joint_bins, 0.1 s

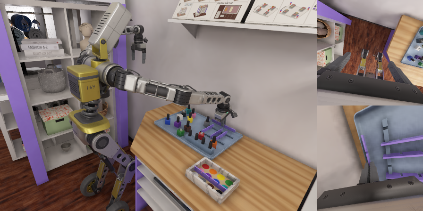R joints 75 60 -83 47 -87 60 -102, 554 -558 42, 35 -1 -94, -94 4 -35, 3. L joints 128 30 -98 97 -56 97 -114, 391 101 334, 0 0 -100, 0 -100 0, 110. Torso joints 377. Base. Camera -452 -981 628, 64 64 -43, 72 -69 5

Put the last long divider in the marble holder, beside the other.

133 133 129 136 126 133 131 1 128 128 128 128 128 128 128 255 128 128 128 128
